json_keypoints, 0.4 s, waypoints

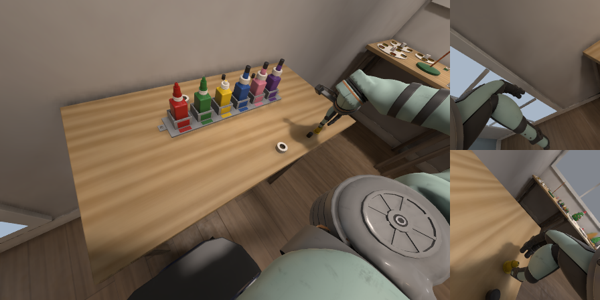R 313 -627 48, 0 0 -100, 0 -100 0, 31, tips 13 18 104, 18 61 105, 3 61 105. L 441 387 285, 0 0 -100, -95 -30 0, 81, tips 13 10 103, 18 -89 104, 3 -90 105. Base. Camera 215 -47 406, 38 -41 -83, -53 -83 17
{"right": {"points": [313.4, -627.8, 168.1, 313.4, -601.8, 48.2, 313.3, -652.9, 48.0], "thumb": [12.5, 17.5, 104.4], "index": [18.0, 61.4, 105.2], "middle": [3.0, 61.1, 105.2]}, "left": {"points": [441.0, 387.2, 404.8, 393.1, 372.2, 284.7, 489.2, 402.2, 284.8], "thumb": [12.7, 10.3, 103.3], "index": [17.8, -89.1, 104.3], "middle": [3.5, -89.6, 105.2]}, "base": [0.0, 0.0, 0.000]}

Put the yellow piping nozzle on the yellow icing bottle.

{"right": {"points": [313.2, -628.3, 140.8, 313.2, -613.2, 20.8, 313.4, -642.5, 20.7], "thumb": [12.5, 29.9, 104.4], "index": [18.0, 48.9, 105.2], "middle": [3.0, 48.6, 105.2]}, "left": {"points": [441.2, 387.0, 404.7, 393.0, 372.5, 284.8, 489.2, 402.0, 284.7]}, "base": [0.0, 0.2, 0.000]}
